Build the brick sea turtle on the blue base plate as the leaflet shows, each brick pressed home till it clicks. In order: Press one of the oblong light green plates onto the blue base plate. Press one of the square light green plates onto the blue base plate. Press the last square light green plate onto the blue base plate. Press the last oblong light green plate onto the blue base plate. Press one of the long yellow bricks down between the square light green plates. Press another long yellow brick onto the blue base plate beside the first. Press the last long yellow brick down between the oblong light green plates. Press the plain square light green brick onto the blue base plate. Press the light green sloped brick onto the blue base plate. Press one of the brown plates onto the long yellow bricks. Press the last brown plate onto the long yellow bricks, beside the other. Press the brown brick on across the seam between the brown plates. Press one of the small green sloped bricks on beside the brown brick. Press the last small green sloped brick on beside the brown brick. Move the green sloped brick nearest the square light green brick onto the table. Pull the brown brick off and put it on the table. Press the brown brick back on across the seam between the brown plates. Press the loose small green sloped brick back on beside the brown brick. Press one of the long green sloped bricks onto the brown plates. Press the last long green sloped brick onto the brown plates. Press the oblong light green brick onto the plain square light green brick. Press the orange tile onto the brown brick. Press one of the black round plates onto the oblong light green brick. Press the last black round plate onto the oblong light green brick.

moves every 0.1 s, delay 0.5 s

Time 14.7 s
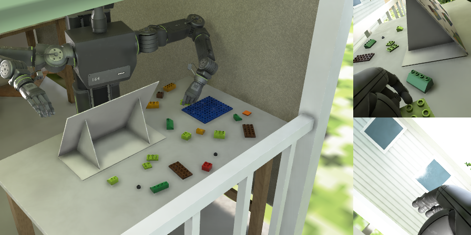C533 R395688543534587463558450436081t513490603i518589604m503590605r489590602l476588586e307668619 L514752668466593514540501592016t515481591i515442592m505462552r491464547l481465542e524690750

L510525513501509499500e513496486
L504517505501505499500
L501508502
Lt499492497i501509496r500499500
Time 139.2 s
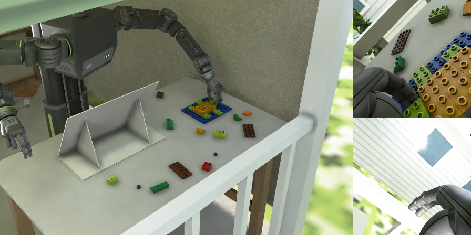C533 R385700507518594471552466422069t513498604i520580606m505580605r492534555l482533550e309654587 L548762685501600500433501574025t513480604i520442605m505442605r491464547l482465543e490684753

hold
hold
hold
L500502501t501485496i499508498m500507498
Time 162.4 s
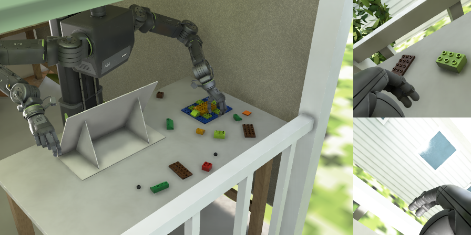C533 R406701510519594472554466423069t513498604i520580606m505580605r492534555l482533550e329654589 L549757651492599488413499550037t513486604i520436606m505436605r492467555l482467548e515695740

Lt500502501i499497501m500504499
Lt500510501i497488501m499517490
Lt500518500i496481499m499523476
Lt500521498i494480497m500522464
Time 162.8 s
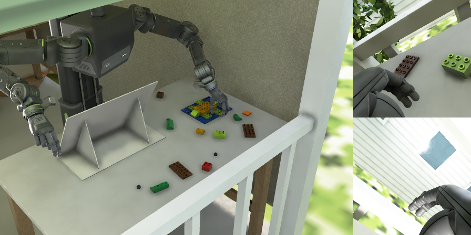C533 R406700510519594472554466423069t513498604i520580606m505580605r492534555l482533550e329654589 L550756651493599487412500548037t513486604i520436606m505436605r492466556l482467550e515695740

Lt500516498i495487497m501511469
hold
Lm501501493
hold
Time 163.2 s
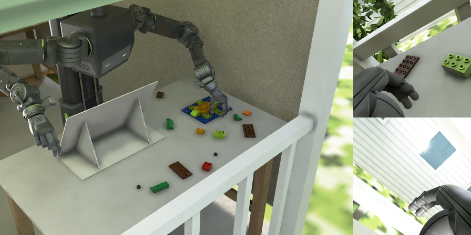C533 R406701510519594472554466423069t513498604i520580606m505580605r492534555l482533550e329654589 L550756651493599487412500548041t512491605i519428607m504447599r492466556l482467550e515695740

hold
L517500492496491502500t500493501i499506501
L535500483492482504500t500490499i499513495
L549501476489475504500t500487494i500515490
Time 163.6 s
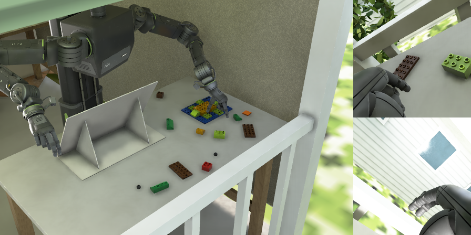C533 R406701510519594472554466423069t513498604i520580606m505580605r492534555l482533550e329654589 L550757651493599487412500548060t512510603i513412604m505463564r492466556l482467550e515695740

L553501474488474503500t500490491i500506494
L555502472488475502500t500496494i500503494e508514456
L554504472489477502500t500497496i500500499e508511452
L546507476492482500500t500495500i501507498m500500499r500500499
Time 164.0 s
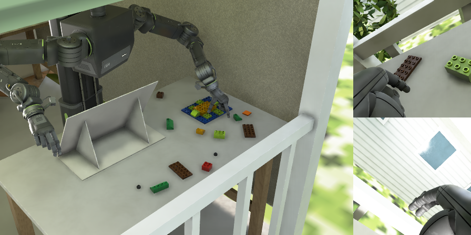C533 R406700510519594472554466423069t513498604i520580606m505580605r492534555l482533550e329654589 L555757648492598483408500540051t513505604i512419604m505464563r492466556l482467550e516697736

L534510483495487500500t500499498i500500499r499500500
L519508491497493499500t500497500i500503500
Lt500493499i500506499m500500498r500500498l500500498
Lt500501498i500498500m500500501r501500500l501500500
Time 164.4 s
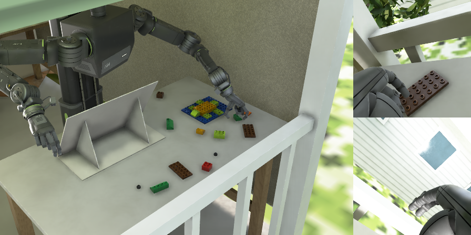C533 R406701510519594472554466423069t513498604i520580606m505580605r492534555l482533550e329654589 L574757638496594467401499511037t513495596i512428595m505464563r492466556l482467550e519702721

Lm500500501
Li500495500r500500501l500500501
L499498501
L493487505
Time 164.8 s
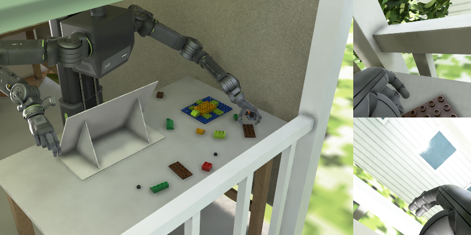C533 R406701510519594472554466423069t513498604i520580606m505580605r492534555l482533550e329654589 L583760633499593463400499500030t513491595i513432595m505464561r491466555l482467550e520704712

L484474510
L469466518
L458467524e496488544
L459477524
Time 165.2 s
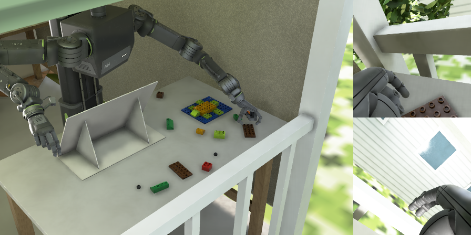C533 R406701510519594472554466423069t513498604i520580606m505580605r492534555l482533550e329654589 L583760633500593463400500500034t513493593i513428594m505464562r492466555l482467550e520704712

L467490519
L481498511
hold
L497500502
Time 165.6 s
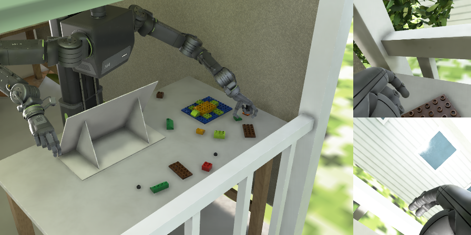C533 R406701510519594472554466423069t513498604i520580606m505580605r492534555l482533550e329654589 L575750638501593462400500499035t513493593i513428594m505464562r492466555l482467550e519702723

hold
hold
L499499501
hold
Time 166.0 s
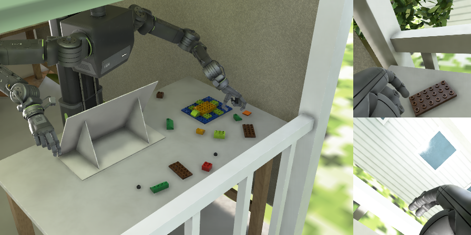C533 R406701510519594472554466423069t513498604i520580606m505580605r492534555l482533550e329654588 L566748642500593463400500500035t513493593i513428594m505464562r492466555l482467550e517700730

B501502495
B505506482
B510511464
B514516449
B516519440
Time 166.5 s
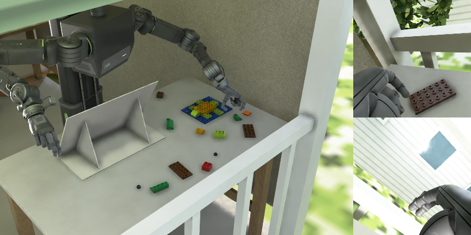C533 R406701510519594472554466423069t513498604i520580606m505580605r492534555l482533550e329654589 L566748643500593463400500500035t513493593i513428594m505464562r492466555l482467550e517700731

B516520439
B514518445
B511513458
B507507476
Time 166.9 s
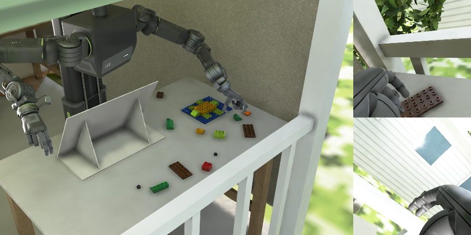C533 R398701512517594471548466419069t513498604i520580606m505580605r492534555l482533550e328654594 L567748633497593463400500507035t513493593i513428594m505464562r492466555l482467550e523700726

hold
hold
hold
hold
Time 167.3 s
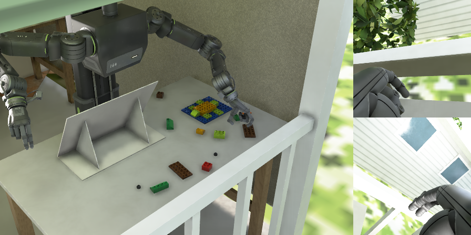C533 R382700521511594468532466412069t513498604i520580606m505580605r492534555l482533550e326654616 L570748609490593464403499525035t513493593i513428594m505464562r492466555l482467550e544700706

hold
hold
hold
hold
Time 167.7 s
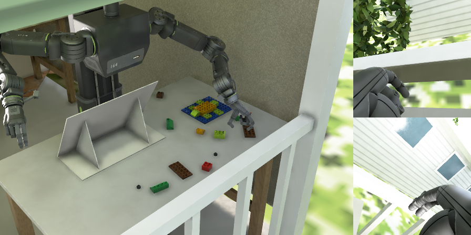C533 R379701521511594468531466411069t513498604i520580606m505580605r492534555l482533550e327654618 L569748607490593464404500526035t513493593i513428594m505464562r492466555l482467550e545700705

L500485503500503500500
L502475507500508500500
L505476517500516500500
L507488526500524500500
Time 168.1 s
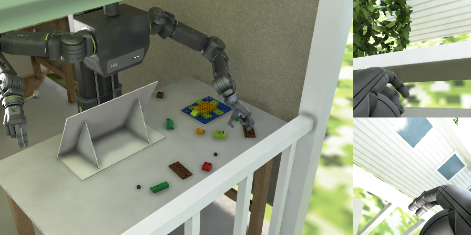C533 R380701521511594468531466411069t513498604i520580606m505580605r492534555l482533550e327654617 L569748607490593464404500526035t513493593i513428594m505464562r492466555l482467550e545700705

L509499530500530500500
L509506529500532500500
L509510527499532500500
L509511525499532500500
